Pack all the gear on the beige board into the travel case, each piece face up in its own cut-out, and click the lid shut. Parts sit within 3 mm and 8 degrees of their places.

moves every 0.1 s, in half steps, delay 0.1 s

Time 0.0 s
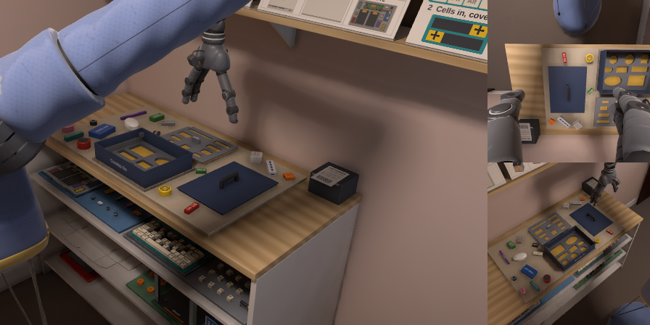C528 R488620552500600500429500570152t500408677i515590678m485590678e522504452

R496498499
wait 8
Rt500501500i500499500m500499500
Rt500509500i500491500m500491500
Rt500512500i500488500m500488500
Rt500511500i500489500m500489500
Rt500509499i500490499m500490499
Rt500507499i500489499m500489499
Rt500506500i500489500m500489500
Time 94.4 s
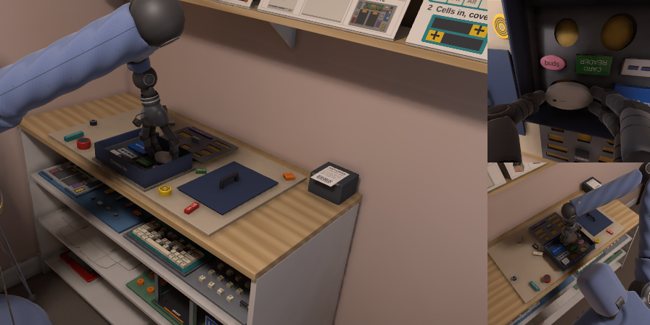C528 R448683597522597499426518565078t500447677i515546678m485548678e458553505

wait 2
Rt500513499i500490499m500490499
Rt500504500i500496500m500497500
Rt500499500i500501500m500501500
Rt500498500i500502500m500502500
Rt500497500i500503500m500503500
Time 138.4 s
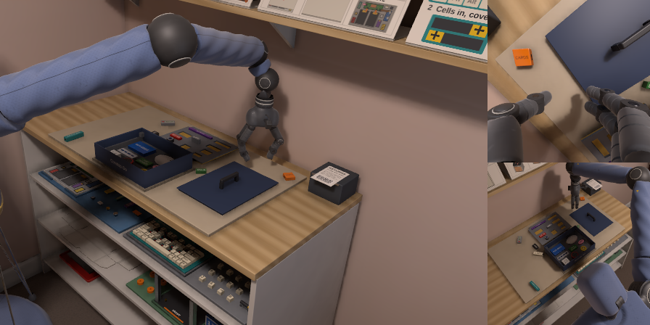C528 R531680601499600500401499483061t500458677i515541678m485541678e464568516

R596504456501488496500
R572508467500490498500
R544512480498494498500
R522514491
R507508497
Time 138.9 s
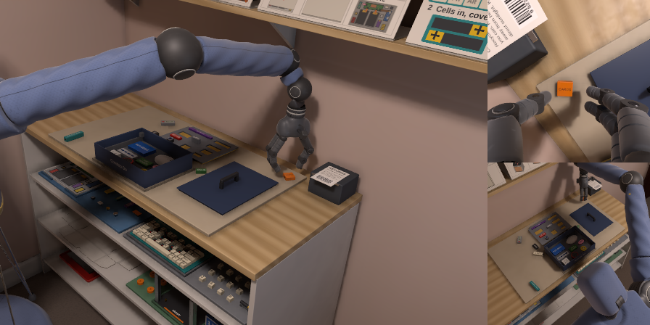C528 R554683590499600500404499473061t500458677i515541678m485541678e466576523

R500502498
R498498500500500498500
hold
hold
hold
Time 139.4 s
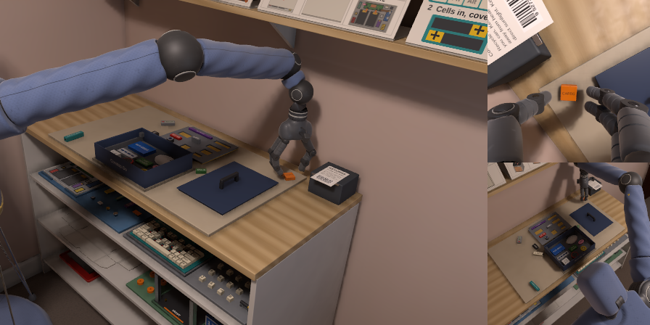C528 R555684590500600500404500473061t500458677i515541678m485541678e467578523

hold
hold
R494494499
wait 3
R498502502t500504500i500496500m500495500
R498506502t500505500i500495500
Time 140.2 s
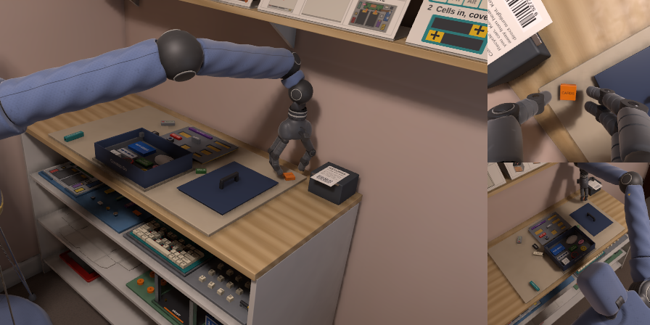C528 R555684590500600500404500473061t500458677i515541678m485541678e467577522

R496512501t500505500i500495500m500494500
R496514501t500505500i500495500m500494500
R498518500t500506500i500495500m500495500
R498516500t500503499i500498499m500498499
R498512500t500508498i500494499m500494499e509532507
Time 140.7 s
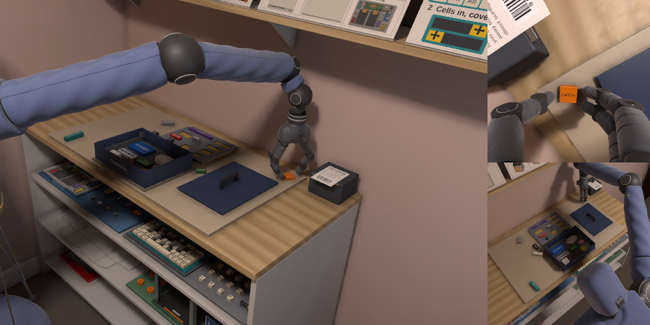C528 R555688590500600500404500473046t500465677i515534678m485533678e467580523

R496506499t500501500i500498500m500499500e509532505
R496504499
hold
hold
R498498500t500504501i500496501m500496501
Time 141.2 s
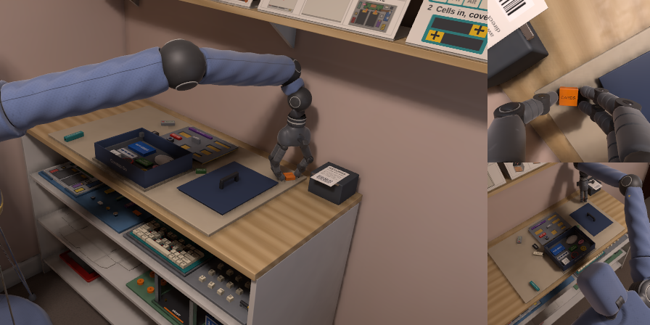C528 R555690590500600500404500473038t500469676i515530678m485530678e468583522

Rm500496500
R498498500t500504500i500495500m500495500
R496498499t500506500i500494500m500494500
Rt500506500i500494500m500495500
Rt500502500i500499500m500499500
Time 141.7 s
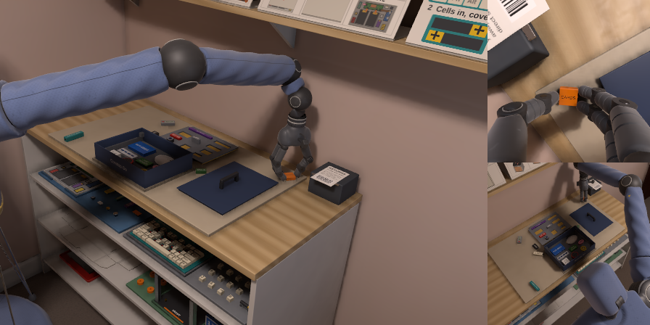C528 R555690590500600500404500473032t500471677i515526679m485525678e468582522

Rt500507497i500496498m500496498
Rt500513495i500491497m500491497
R496498499t500518494i500488496m500488496
R496488499t500516494
R494476501t500516494i500487496m500487496
R485460506500498500500
